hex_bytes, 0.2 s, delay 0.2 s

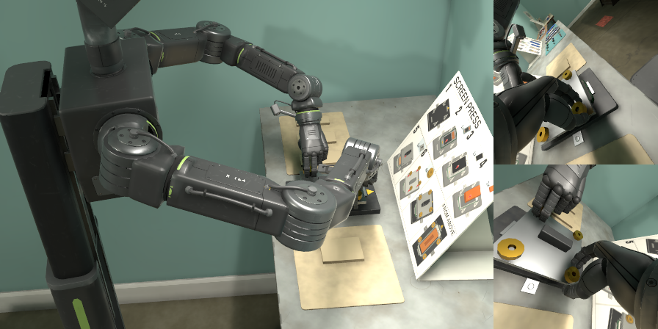R 196 935 1145, 1 100 0, 24 0 97, 41, tips 12 12 104, 20 66 105, 5 66 105, -8 34 56, -18 33 50. L 92 937 1249, 0 100 1, -12 -1 99, 18, tips 17 -23 104, 19 -55 105, 5 -54 105, -8 -36 47, -18 -35 43. Base. Camera 992, -4 59 81, 100 7 0

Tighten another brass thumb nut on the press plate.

8008008008008008007E38008008008008008008008008008008008008008008008008008007FF7FDA2DF68800800800800800800800800800800800800800800800800800800
